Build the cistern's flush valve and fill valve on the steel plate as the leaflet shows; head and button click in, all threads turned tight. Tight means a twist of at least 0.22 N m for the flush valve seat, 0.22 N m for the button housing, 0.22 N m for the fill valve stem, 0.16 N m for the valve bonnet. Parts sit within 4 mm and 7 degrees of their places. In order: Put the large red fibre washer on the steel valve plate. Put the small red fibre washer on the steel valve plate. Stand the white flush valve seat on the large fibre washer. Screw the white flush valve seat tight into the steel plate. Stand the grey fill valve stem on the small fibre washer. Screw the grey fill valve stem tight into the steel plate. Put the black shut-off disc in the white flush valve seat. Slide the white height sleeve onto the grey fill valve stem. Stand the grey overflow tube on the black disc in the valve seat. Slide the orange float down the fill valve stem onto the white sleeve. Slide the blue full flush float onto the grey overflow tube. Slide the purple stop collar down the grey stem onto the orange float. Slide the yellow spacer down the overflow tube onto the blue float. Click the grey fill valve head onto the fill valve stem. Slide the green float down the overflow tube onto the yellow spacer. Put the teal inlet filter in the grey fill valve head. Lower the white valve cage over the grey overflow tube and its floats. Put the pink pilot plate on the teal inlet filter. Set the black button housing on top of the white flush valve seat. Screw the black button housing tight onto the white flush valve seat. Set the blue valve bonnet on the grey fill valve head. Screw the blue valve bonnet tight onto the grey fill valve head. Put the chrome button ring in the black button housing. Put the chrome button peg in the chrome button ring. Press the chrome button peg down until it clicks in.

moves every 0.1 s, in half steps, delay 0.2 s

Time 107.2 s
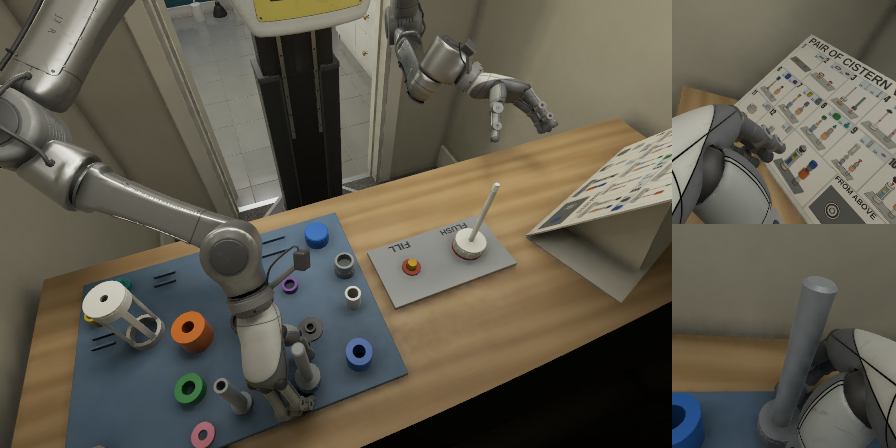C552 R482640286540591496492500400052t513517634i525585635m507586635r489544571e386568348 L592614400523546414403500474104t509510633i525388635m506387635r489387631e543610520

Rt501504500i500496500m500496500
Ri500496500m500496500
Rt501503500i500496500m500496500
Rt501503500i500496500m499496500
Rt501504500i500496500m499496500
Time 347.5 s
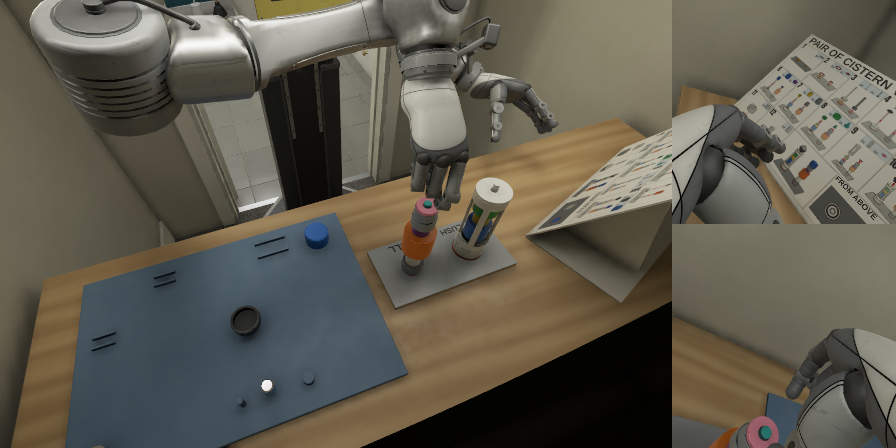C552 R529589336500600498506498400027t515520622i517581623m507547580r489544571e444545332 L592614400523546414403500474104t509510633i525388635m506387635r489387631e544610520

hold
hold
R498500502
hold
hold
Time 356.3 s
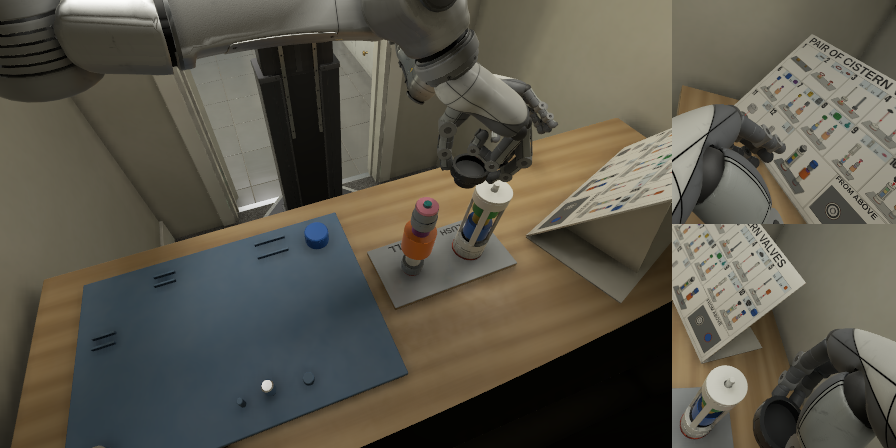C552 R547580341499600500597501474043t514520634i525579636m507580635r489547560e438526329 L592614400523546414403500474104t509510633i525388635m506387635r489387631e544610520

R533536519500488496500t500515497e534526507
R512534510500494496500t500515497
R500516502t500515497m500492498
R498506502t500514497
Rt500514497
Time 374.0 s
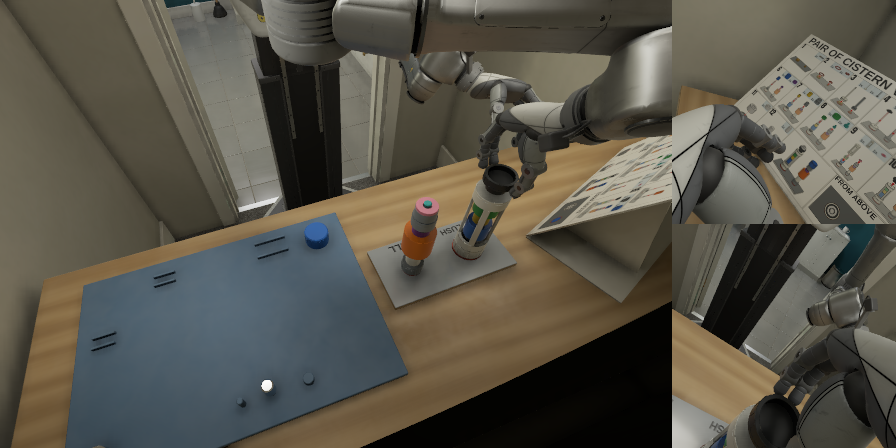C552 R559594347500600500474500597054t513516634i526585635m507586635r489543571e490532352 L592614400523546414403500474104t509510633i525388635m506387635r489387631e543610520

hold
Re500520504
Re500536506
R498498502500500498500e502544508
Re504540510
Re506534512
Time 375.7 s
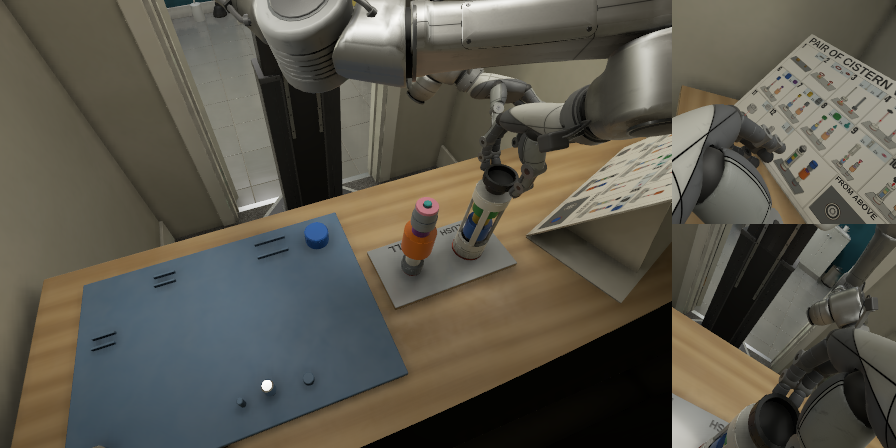C552 R559594347500600500474500597047t513517634i526580635m507580635r489543571e489541353 L592614400523546414403500474104t509510633i525388635m506387635r489387631e543610520

Rt500504500i500498500m500499500
Rt501509499i500495499m500497498r500500498
Rt501515498i499492499m500494497r500500497
Rt501515498m500493498r500500497
Rt501515498i499492499m500492498r500500497
R496498502500504500500t501514498r500500497e500492498
R498498502500526500500t501514498r500500497e475484477
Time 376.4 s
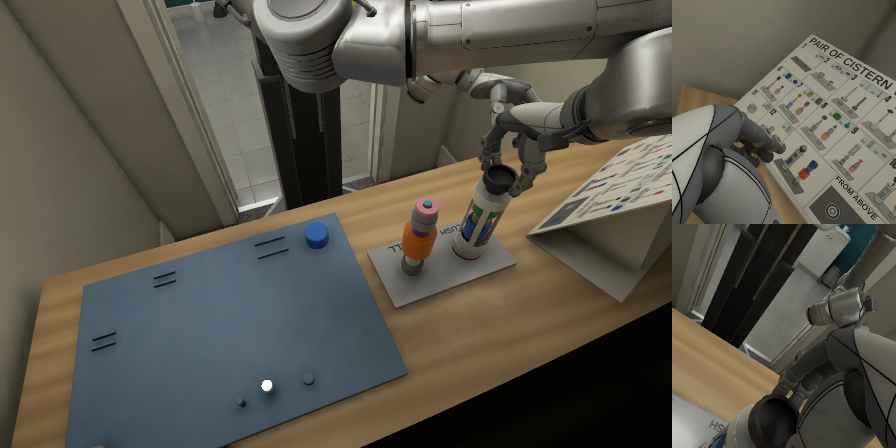C552 R559594347500600500474500597043t513519634i526579635m507577635r489543568e489541353 L592614400523546414403500474104t509510633i525388635m506387635r489387631e543610520

R496498502500554500500t501515498r500500497
R496498502500582500500t501515498r500501497
R496500500500602498500t501515498r500501497e386534438
R494500502500612498500t501515498r500501497
R494500502502612498500t501515498r500501498e384542458
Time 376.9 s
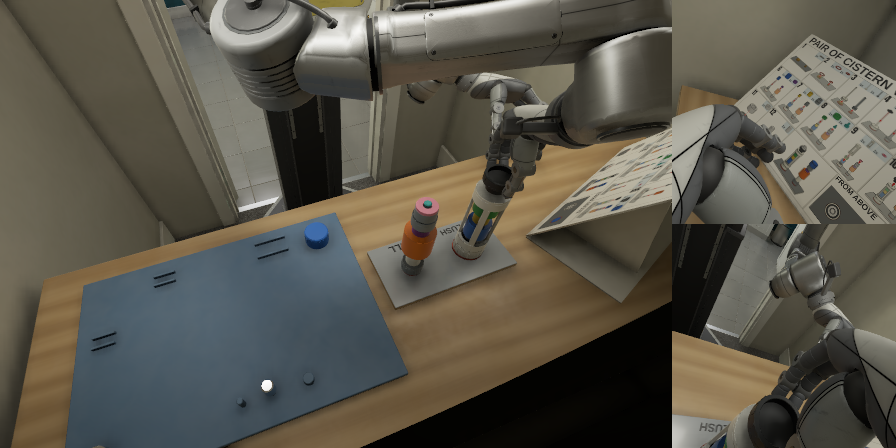C552 R559594347499600499516501599043t513518634i526578635m507576635r489544563e478541345 L592614400523546414403500474104t509510633i525388635m506387635r489387631e544610520

R494500504502608496500t501515498
R494500504500604496500t501515498r500502499
R494498506500600496500t501515497e436528490
R494500508500598498500t500515498
R496500508500600498500t500514498
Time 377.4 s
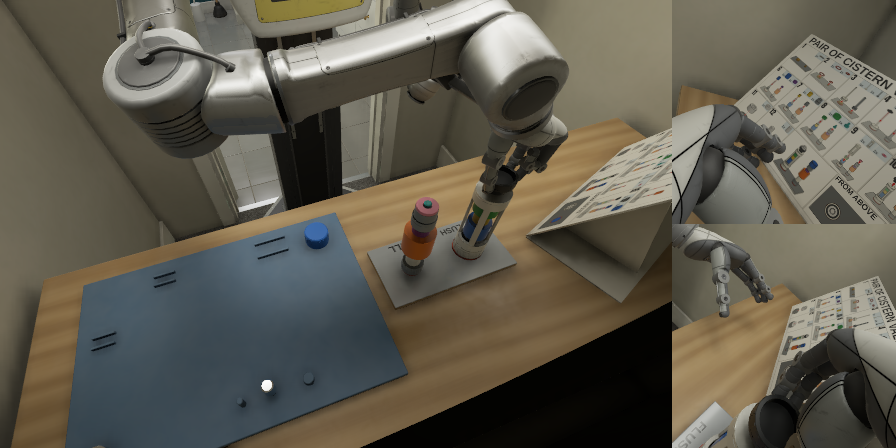C552 R559594346499600499593501536043t513519634i526578635m507577635r489547560e450550335 L592614400523546414403500474104t509510633i525388635m506387635r489387631e544610520

R496500510500606498500t500514498e505562522
R498500510500610498500t500514498e531562531
R498500510498612498500t500513498e555550536
R500500510498612500500t500513498e573524535
R500500512498610500500t500513498e581484523
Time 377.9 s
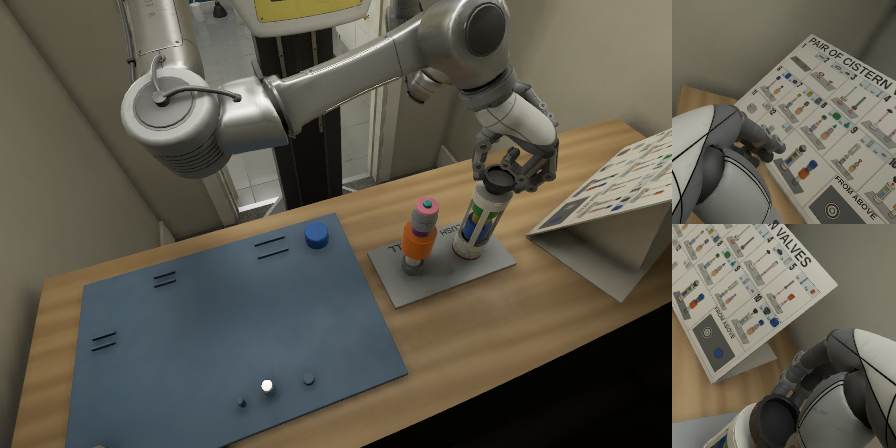C552 R559594346500600501589501455043t513520634i526579636m507578635r489547560e449560338 L592614400523546414403500474104t509510633i525388635m506387635r489387631e544610520

R500500510498596502500t500513498e578450511
R502498510498574502500t500513498e564438504
R502498508498542502500t499512498m500490498e544458506
Rt499512498e522482505
R500498508500504500500t499512497i499491498
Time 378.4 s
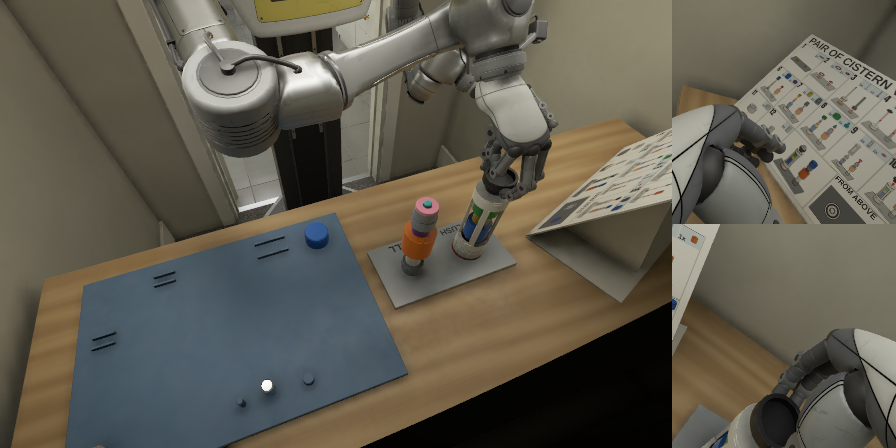C552 R558594346500600500528500404043t514520634i526580636m507578636r489547560e466556342 L592614400523546414403500474104t509510633i525388635m506387635r489387631e544610520

Rt499512498
Rt499512498
Rt499509499i499493499m500493498
Rt500503500i500498500m500498500e504490498
Rt500500499i500501500m500501500
Rt500499500e504488498
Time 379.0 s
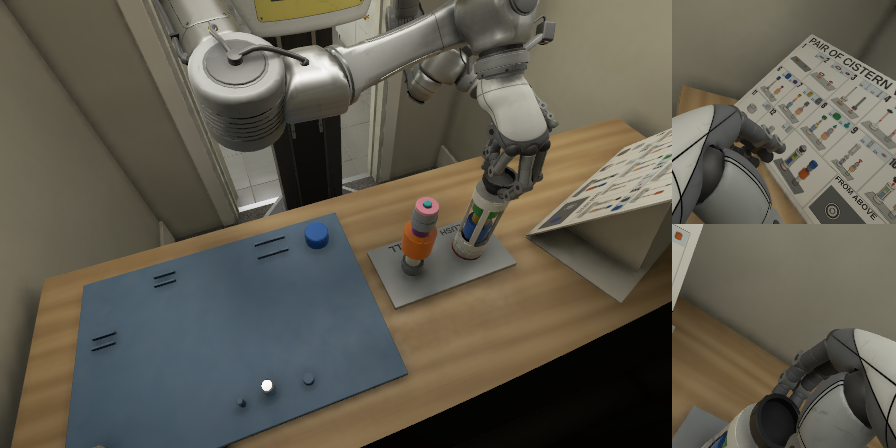C552 R558594346500600499524499403043t514520634i526579635m507578636r489547560e468553343 L592614400523546414403500474104t509510633i525388635m506387635r489387631e544610520

R502500506i500501500
Rt500498500m500499500
Rt499497500i500502500m500501500
Rt499496500i500504500m500505499r500499503
R498498504t500498500m501506499r500499505
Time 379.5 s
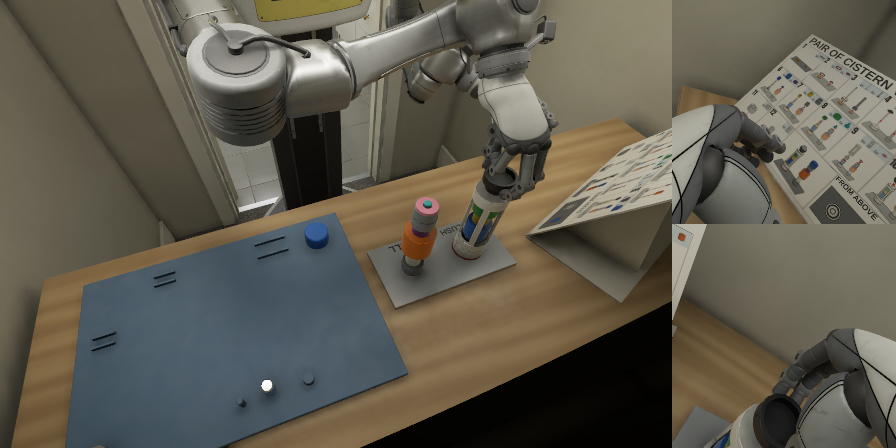C552 R559594347500600499525499403047t513518634i526582636m506581636r489547560e469551342 L592614400523546414403500474104t509510633i525388635m506387635r489387631e544610520

Rr500499506
R498498502500496500500m500501500r500499506
R498498502500474500500m500499500r500499505e481476483
R498498502500448500500m500498500r500498504
R496496502500422500500e435484468
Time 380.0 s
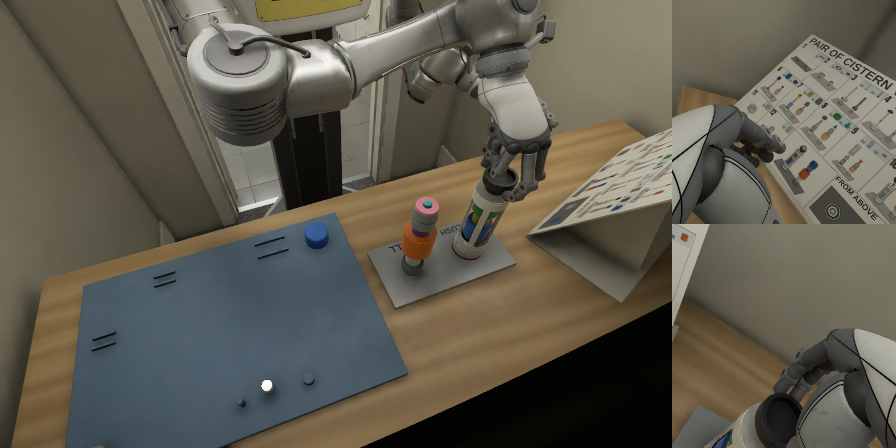C552 R559595348500600500527500404055t513516634i526586636m507587635r489545568e467550341 L592614400523546414403500474104t509510633i525388635m506387635r489387631e544610520

R494498502502404500500
R496498500502396498500
R496496500502394498500
R496496500502396498500
R498496500502400498500
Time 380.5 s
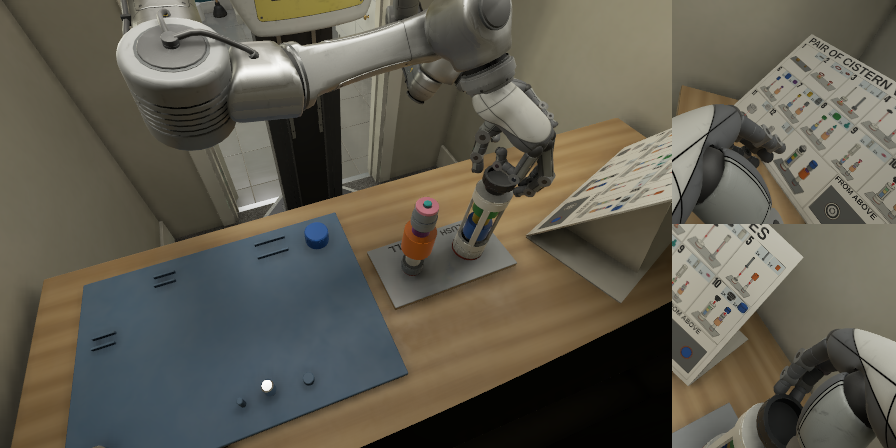C552 R559595348499600499586501449054t513516634i526586636m507586635r489543571e451544334 L592614400523546414403500474104t509510633i525388635m506387635r489387631e544610520

R498496500502410498500
R498494498502418498500
R498494498502424498500
R500496500502426498500
R500496502502422500500
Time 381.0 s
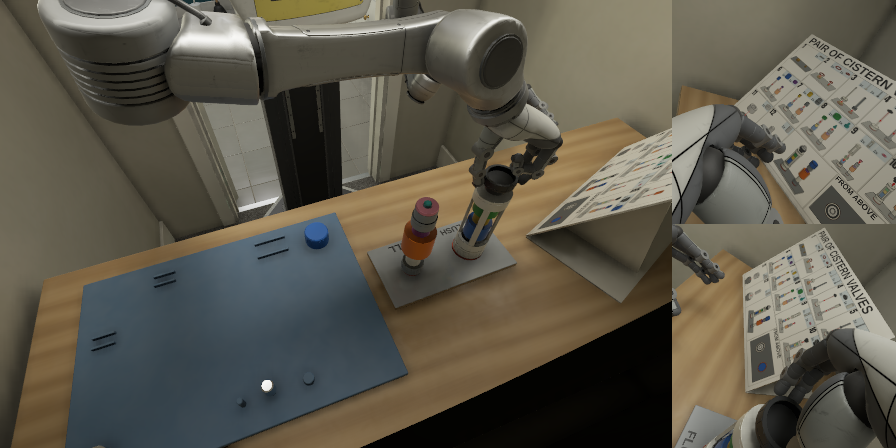C552 R559595347499600499596501527054t513516634i526586636m507586635r489543571e449532331 L592614400523546414403500474104t509510633i525388635m506387635r489387631e544610520

R498496504502414500500
R498496504502404500500
R498498504502396502500e606508546
R500496504502394502500
R500494504502396502500e625486571
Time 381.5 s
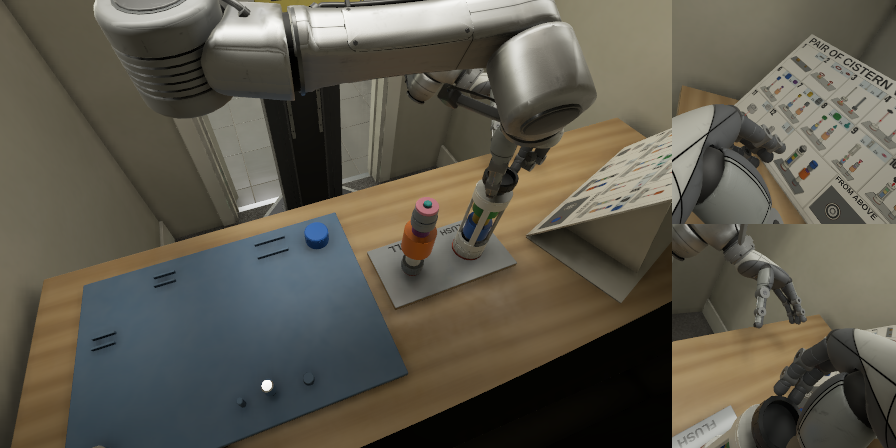C552 R559595347501600499551500586054t513516634i526586636m507586635r489543571e466536338 L592614400523546414403500474104t509510633i525388635m506387635r489387631e543609520

R498498504500410502500
R496496504500428502500
R496496504498458502500
R496496504498484502500
hold
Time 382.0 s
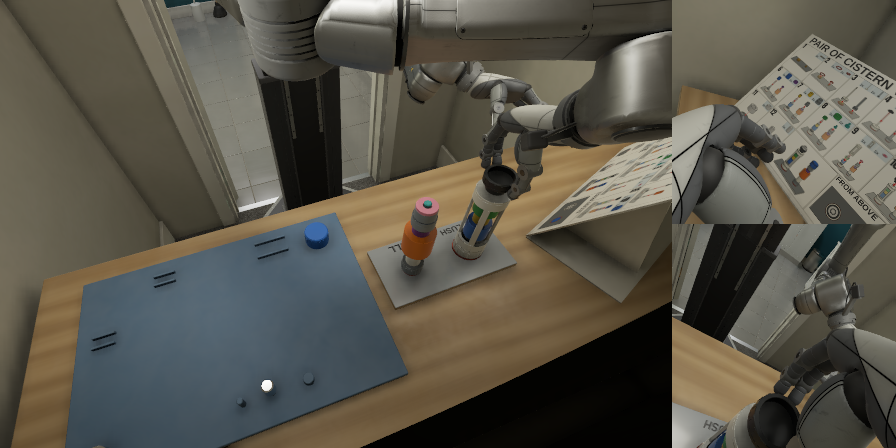C552 R559595347501600501481499598054t513516634i526586636m507586635r489543571e486534350 L592614400523546414403500474104t509510633i525388635m506387635r489387631e543610520

hold
hold
Re506510504
Re504526506
Re504542510
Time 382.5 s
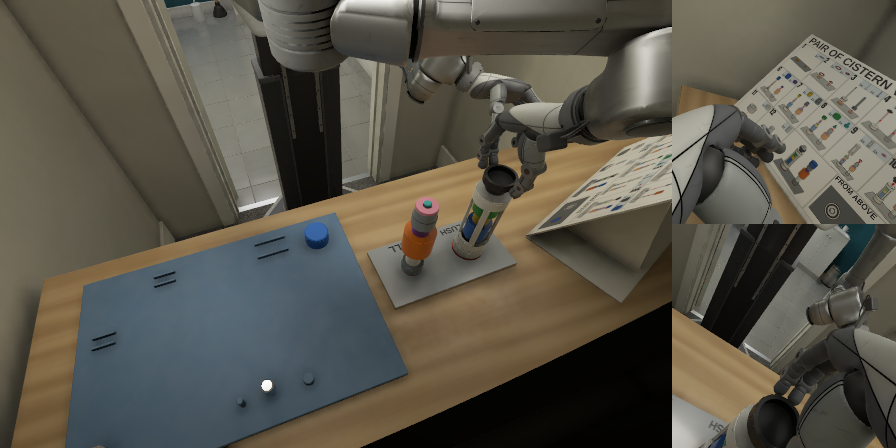C552 R559594347500600500474500597054t513515634i526586636m507586635r489543571e489534352 L592614400523546414403500474104t509510633i525388635m506387635r489387631e543610520

Re507544514
Re507536514
hold
hold
hold
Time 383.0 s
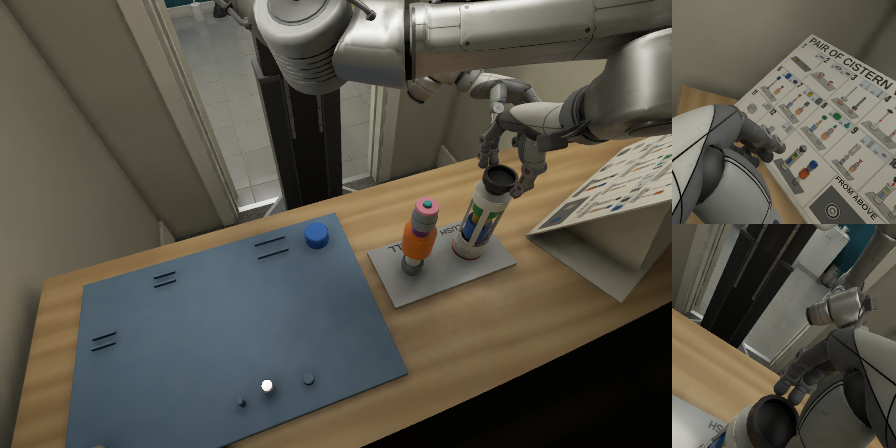C552 R559594347500600501474500597054t513515634i526586636m507586635r489543571e489543354 L592614400523546414403500474104t509510633i525388635m506387635r489387631e543610520

Rt500503501i500496500m500497500
Rt501505501i500495500m500495500
Rt501505500i500494500m500495500
Rt500499500i500494500m500495500
Ri500494500m500495500
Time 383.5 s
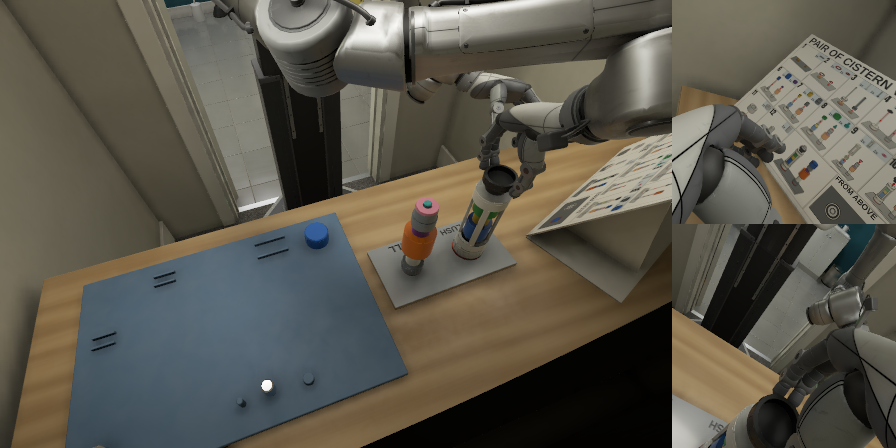C552 R559594347500600500474500597048t513517635i526581636m507581635r489543571e489543354 L592614400523546414403500474104t509510633i525388635m506387635r489387631e543610520

Ri500499500m500495500
Rm500495500
Rm500494500
Rt501506499i499495499m500498499
Rt501512499i499493499m500496498r500501498
Rt501517497i499491498m499493497r500500497
Rt501516497r500500497
Rt501516497i499490498m500492497r500500497e504490500
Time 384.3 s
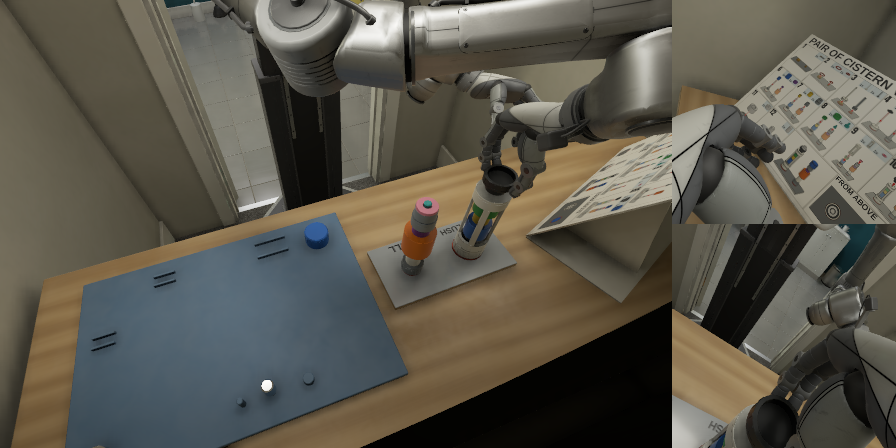C552 R559594348500600500474500597043t513517634i526577636m507576635r489544570e489543354 L592614400523546414403500474104t509510633i525388635m506387635r489387631e543610520

R496498502t501515498r500500497
R496498500500512500500t501516498m500492498r500500497e490488490
R496498500500536500500t501516498r500501497e463484467
R496498500500566500500t501516498r500501497e428488443
R494498500500590498500t501516498r500501497e397502430
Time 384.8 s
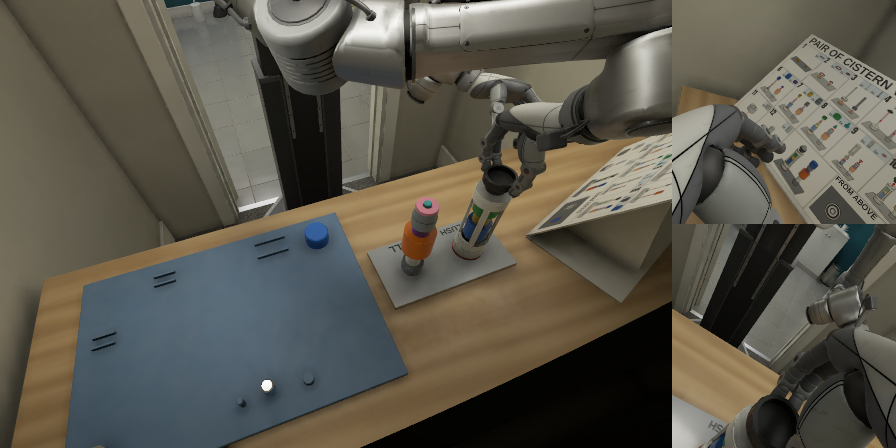C552 R559594348500600500477500597042t513517634i526577635m507575635r489544565e488541353 L592614400523546414403500474104t509510633i525388635m506387635r489387631e543610520

R494500500500606498500t501516498
R494500500502612498500t501517498i499492499m500493498r500501498e378536447
R492498502502612498500t501517498
R492500504500608496500t500517498r500502499
R492500506500602496500t500516497i499491498e423516479
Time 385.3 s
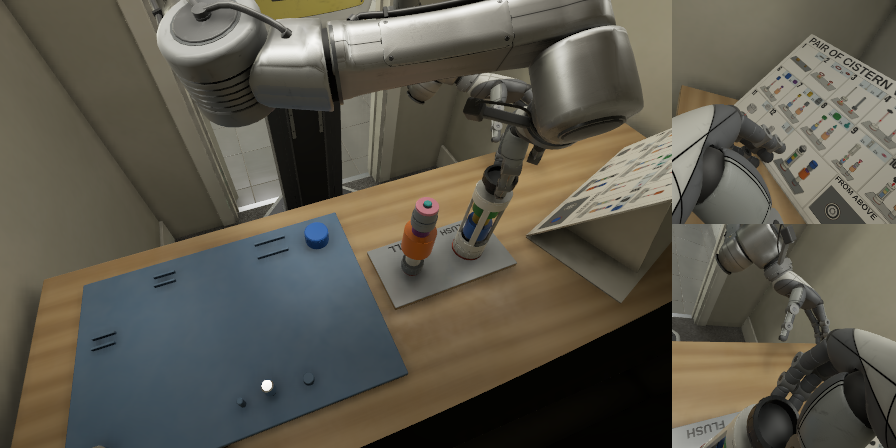C552 R560595347499600499560501580042t513517634i526576636m507575635r489545561e459544336 L592614400523546414403500474104t509510633i525388635m506387635r489387631e544610520

R492500508500600496500t500516497e444524490
R494500510502600498500t500516497e468544503
R494500510500604498500t500515497
R496500510500608498500t500515498
R496500510498610498500t500515498i499490498
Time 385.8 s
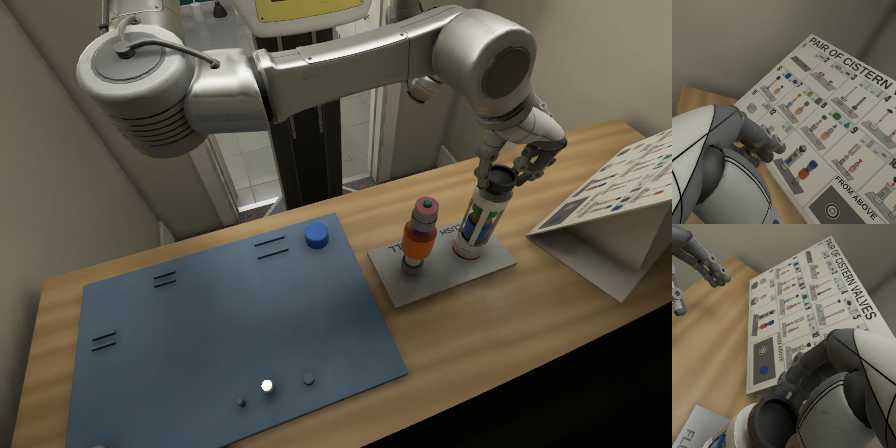C552 R559594346499600500600501503042t513518634i526577636m507576636r489547560e447551334 L592614400523546414403500474104t509510633i525388635m506387635r489387631e544610520

R498500510498612500500t500515498
R500500512498612500500t500514498e581520535
R502500512500604500500t499514498m500491497e585480525
R502500512500586502500t501515497m500492497e578446513
R502500512498562502500t501515497e560446508
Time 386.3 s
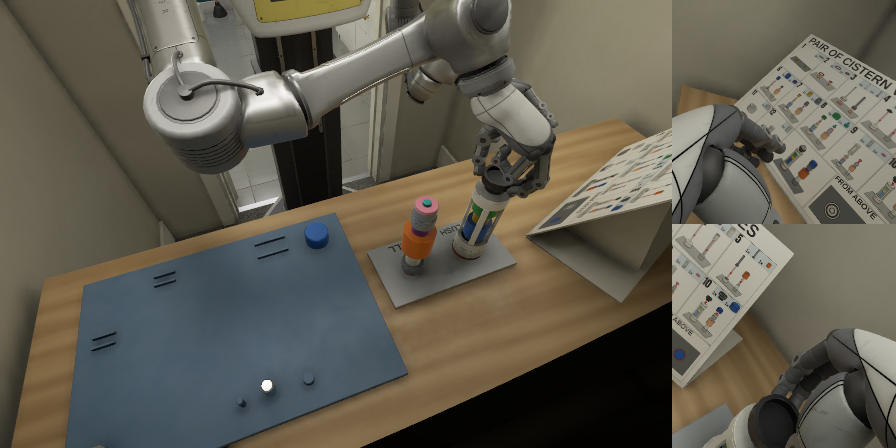C552 R558595346501600500558500419042t513519634i526578636m507576636r489547560e461558341 L592614400523546414403500474104t509510633i525388635m506387635r489387631e543610520

R502498512498532502500t501514498m499490497e538468507
Rt501513498
Rt501513498
Rt500513498i499488497
Rt500507499i499493499m500494499
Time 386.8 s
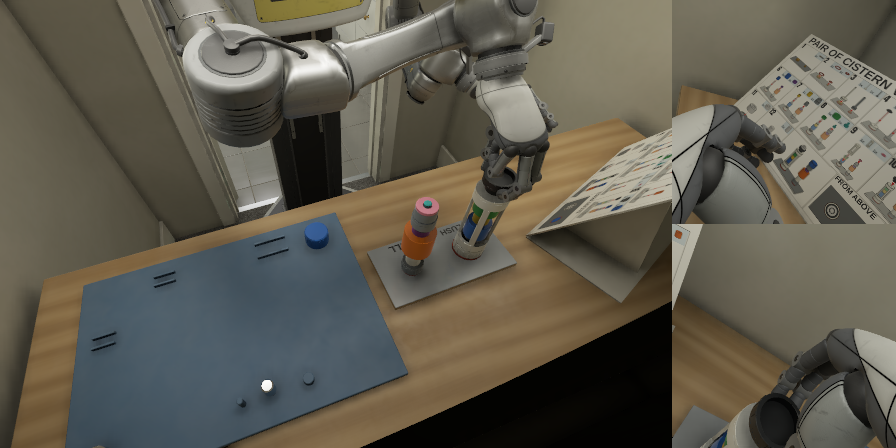C552 R558595346500600499524499403042t514520634i526579636m506578636r489547560e468550342 L592614400523546414403500474104t509510633i525388635m506387635r489387631e543610520

Rt500501500i500499500m500499500e504488498
R504498510t500499500i500501500m500501500
hold
Rt500498500m500499499
Ri500500499m500498499
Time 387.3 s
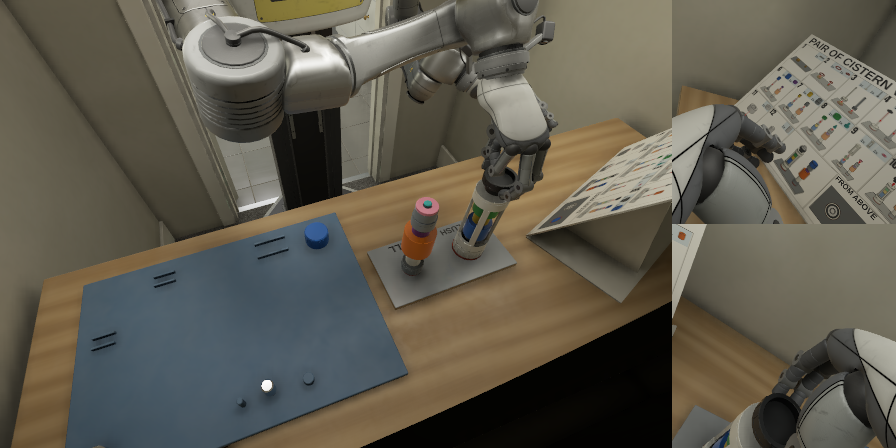C552 R559595347500600499525499403046t513519634i526582636m506582636r489547560e469549342 L592614400523546414403500474104t509510633i525388635m506387635r489387631e543610520

Rt499495500i500503500m500501499
Ri500506500m501504499r500498505
Rt500498500i500504500r500497507
Ri500501500m501503500r500497507
R498498502500488500500t500501500m501500500r500499505e490480490
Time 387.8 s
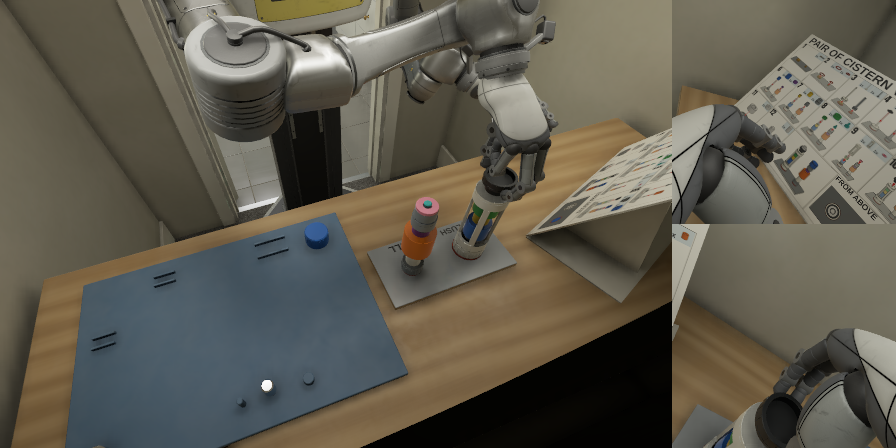C552 R559595348500600500525500403055t513515634i526587636m506586635r489545565e469549342 L592614400523546414403500474104t509510633i525388635m506387635r489387631e544610520

R496498500500464500500m500499500r500499504
R496498500500438500500r500500503
R496496500502414498500
R496498500502400498500
R496498500502394498500
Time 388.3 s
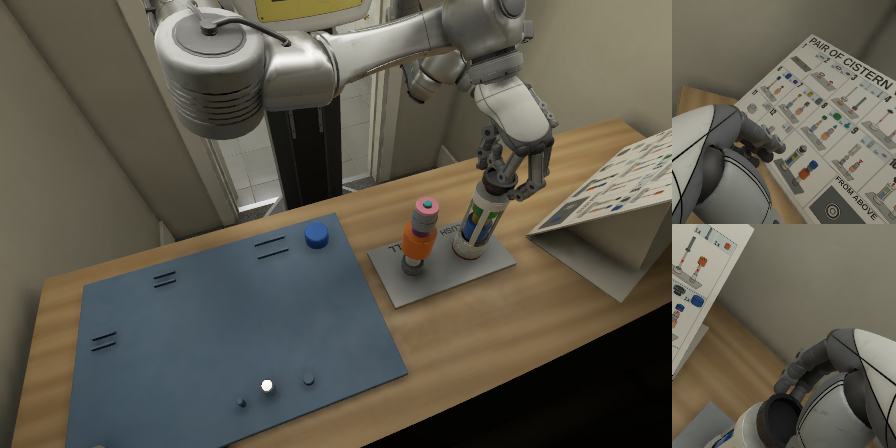C552 R559595348499600500560500420054t513516634i526586636m507586635r489544571e460544337 L592614400523546414403500474104t509510633i525388635m506387635r489387631e544610520

R496498502502394498500
R498496500502396498500
R498496500502404498500
R498494500502414498500
R498494500502422498500
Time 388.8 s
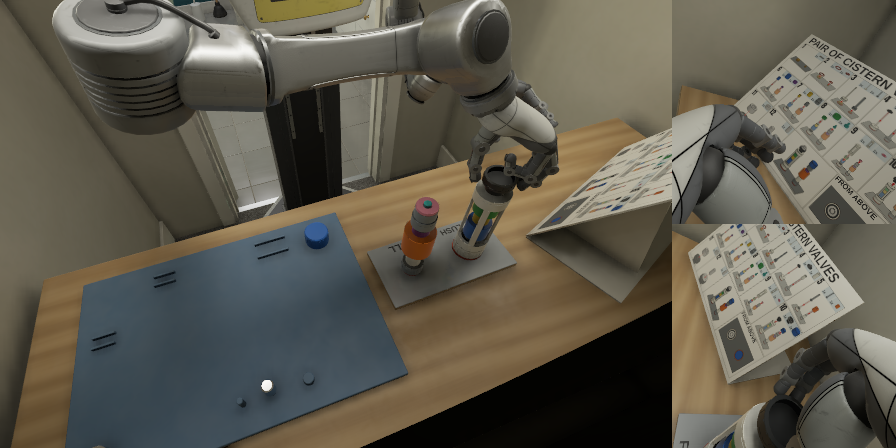C552 R559595348498600499600502499054t513516634i526586636m507586635r489544571e448535331 L592614400523546414403500474104t509510633i525388635m506387635r489387631e544610520

R498496498502428498500
R500496500502426498500
R500496502502418500500
R500496504502408500500
R498498504502400500500
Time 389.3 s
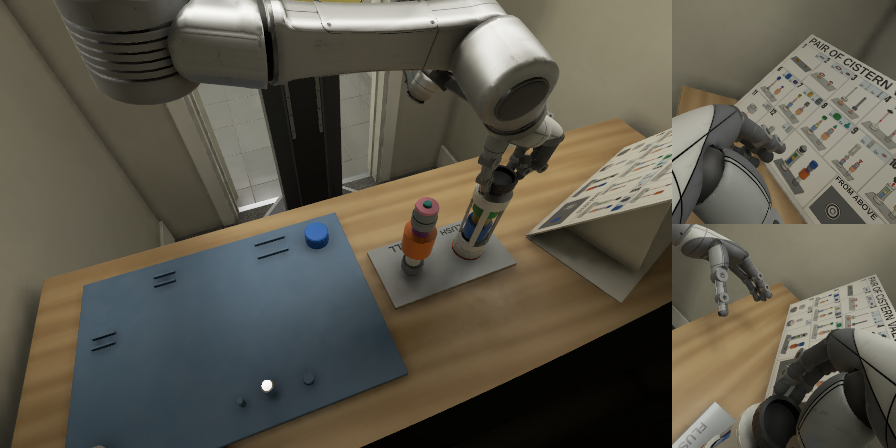C552 R559595347500600499578501562054t513516634i526586636m507586635r489544571e455531333 L592614400523546414403500474104t509510633i525388635m506387635r489387631e544610520

R498498504502396500500e610500548
R498496504500394502500
R500494504500400502500
R498496506500414502500
R496498506500440502500
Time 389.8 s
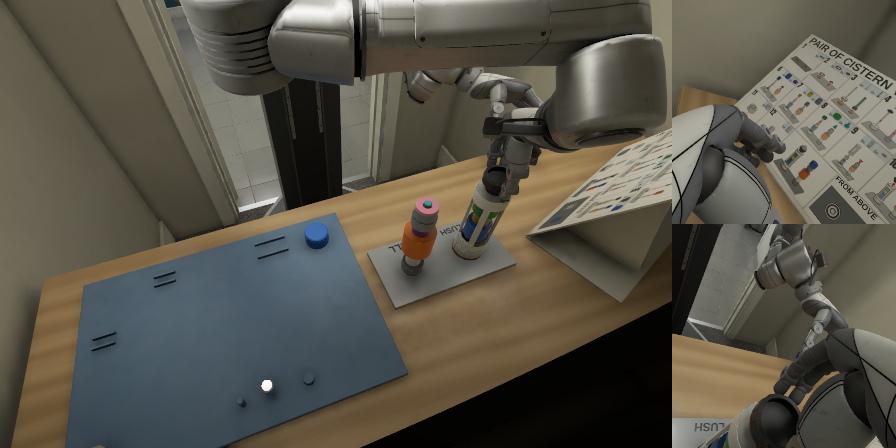C552 R559595347501600500501500600054t513516634i526586636m507586635r489544571e480534345 L592614400523546414403500474104t509510633i525388635m506387635r489387631e544610520

R496498504498470502500
hold
hold
R496498502500500502500
hold
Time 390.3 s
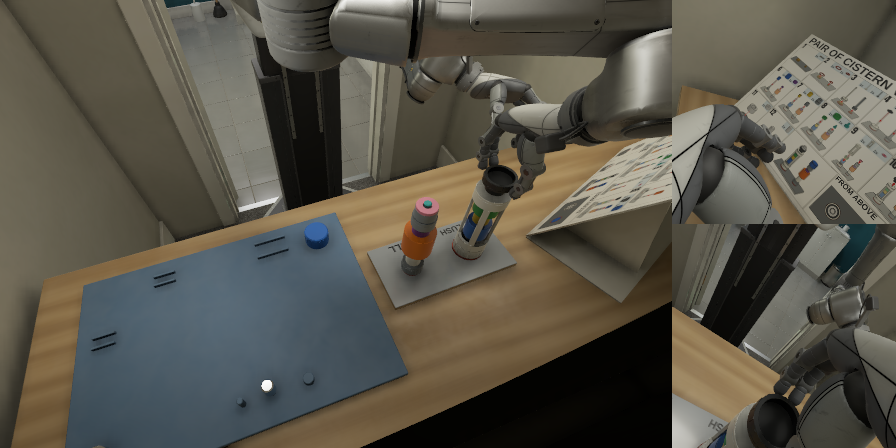C552 R559595347501600500474500597054t513516634i526586636m507586635r489544571e489533352 L592614400523546414403500474104t509510633i525388635m506387635r489387631e543610520

hold
hold
Re504518506
Re502534508
Re504542510
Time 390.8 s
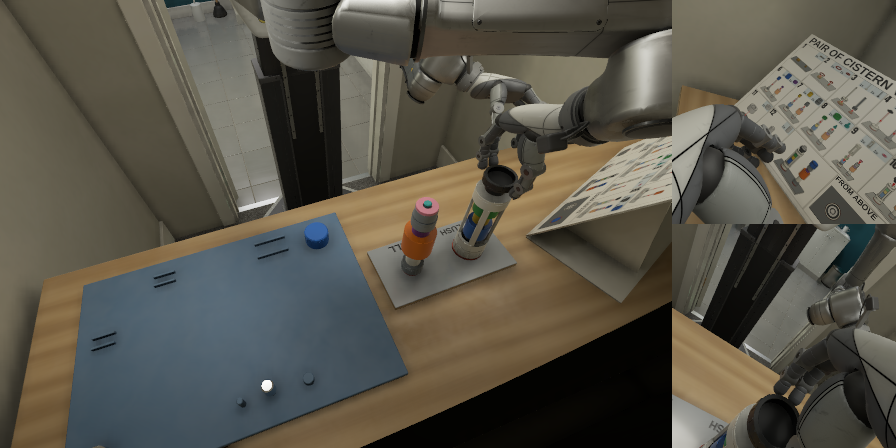C552 R559595347500600500474500597054t513516634i526586636m507586635r489544571e489533352 L592614400523546414403500474104t509510633i525388635m506387635r489387631e544610520

Re506540512
hold
hold
Re506506506
hold
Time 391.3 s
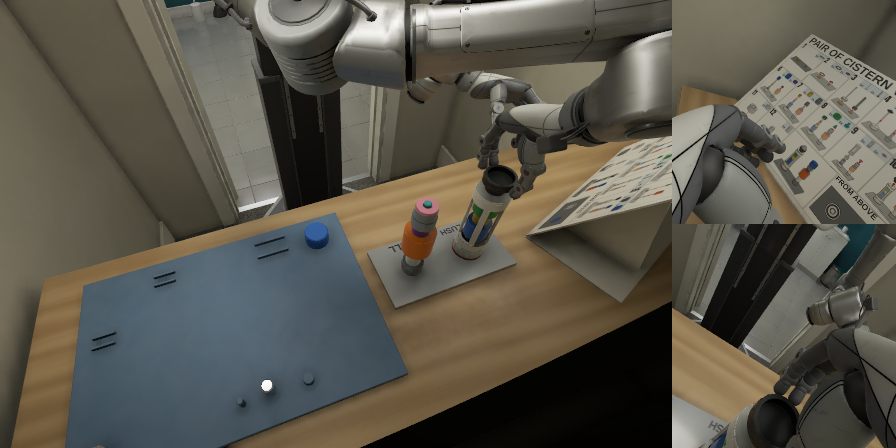C552 R559595347500600501474500597054t513516634i526586636m507586635r489544571e489542354 L592614400523546414403500474104t509510633i525388635m506387635r489387631e543610520

hold
Rt500501500i500498499m500499500
Rt501504500i500495499m500496500
Rt501505500i500495500m500495500e504490500
Rt500499500i500496500m500495500
R496496502t500499500i500496500m500495500
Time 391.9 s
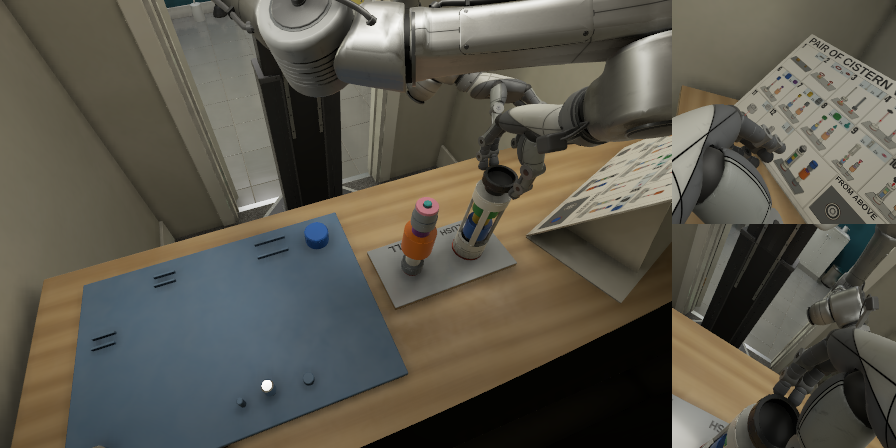C552 R559595347500600500474500597049t513517634i526582635m507582635r489544571e489542354 L592614400523546414403500474104t509510633i525388635m506387635r489387631e543610520

Ri500495500m500495500
Rm500496500
Ri499501500m500495500
Rt500504500i499499500m500499500
Rt501509499i499496499m500497499r500500499
Rt501514498i499493499m500495498r500500497
Rt501515498i499492499m500493498
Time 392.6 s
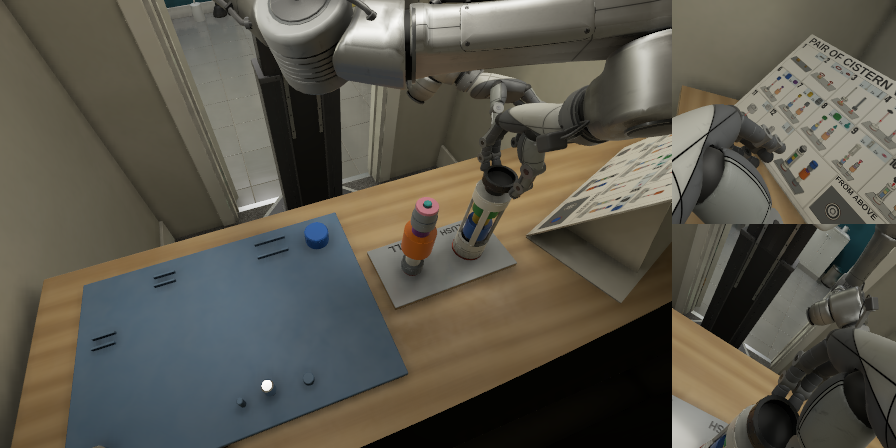C552 R559595348500600500474500597044t513517634i525578635m507577635r489544571e489542353 L592614400523546414403500474104t509510633i525388635m506387635r489387631e543610520

Rt501515498i499491499m500492498r500500497
Rt501515498r500500497
R496498502500502500500t501515498r500500497e502490500
R498498502500522500500t501515498r500500497e481484481
R498498502498548500500t501516498r500501497
